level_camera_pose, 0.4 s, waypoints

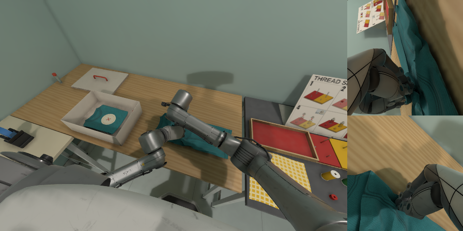R 36 637 477, -4 98 -20, 21 20 96, 0, tips 18 47 134, 26 53 135, 6 52 134, -11 51 131. L 12 611 386, -2 64 77, -100 0 -3, 0, tips 18 -48 134, 26 -55 136, 4 -55 136, -11 -51 131. Base. Head 18 52. Camera 655, 0 79 61, 100 0 0
R509659369496598480521520596000t500500500i500500500m500500500r500500500 L503653347498564577400500497000t500500500i500500500m500500500r500500500 B500500500 E500500

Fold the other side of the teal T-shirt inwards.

R509660369496598480521521596000t502519492i495487494m500497499 L502653345498562579400501497000t501489496i497509497m502506498r500499500
